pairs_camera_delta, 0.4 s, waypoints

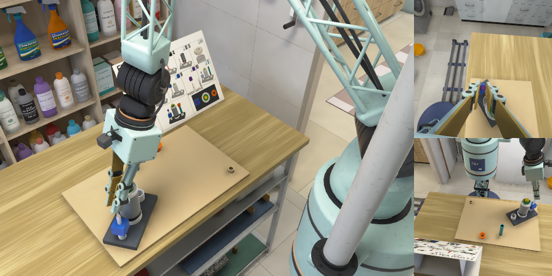R -232 160 946, -29 83 47, -62 -54 57, 16. Camera 946, 3 -74 -67

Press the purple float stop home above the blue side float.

position x=+0 y=+8 z=+8 rotation rx=-0.3 ry=-0.3 rz=+0.9 grip=-16
